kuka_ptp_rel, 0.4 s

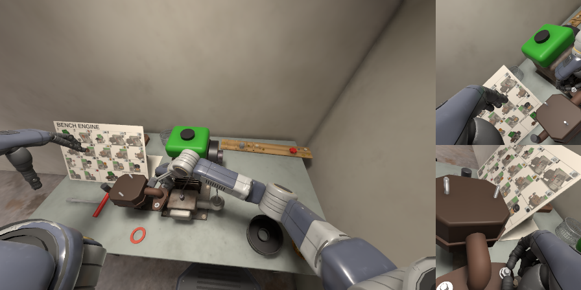R joints -17 50 -59 73 40 -61 27, 386 256 106, -21 15 -97, 61 79 -1, 2, tips 16 34 106, 19 58 107, 7 43 69, -10 40 61, -21 40 55. L joints 102 73 -38 110 95 -107 -7, 298 434 362, 0 0 -100, -98 17 0, 96, tips 15 12 123, 21 -106 124, 4 -106 125, -13 -107 122, -28 -104 102. Torso joints 553. Base. Head 5 47. Camera 112 8 674, 68 5 -73, 8 -100 0

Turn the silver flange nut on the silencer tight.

R: PTP_REL {A1 -3.96, A2 -2.75, A3 0.73, A4 4.02, A5 -18.29, A6 -7.33, A7 25.91}
R: GRIP(1.8)
R: SET_thumb({thumb_x -1.4, thumb_y -6.3, thumb_z 2.7})
R: SET_index({index_x -0.2, index_y 5.7, index_z 2.2})
R: SET_middle({middle_x 0.0, middle_y 0.1, middle_z 0.9})
R: SET_ring({ring_x 0.1, ring_y -0.2, ring_z -0.1})
L: PTP_REL {A1 -0.10, A2 0.02, A3 -0.10, A4 -0.05, A5 -0.10, A6 0.07, A7 0.02}
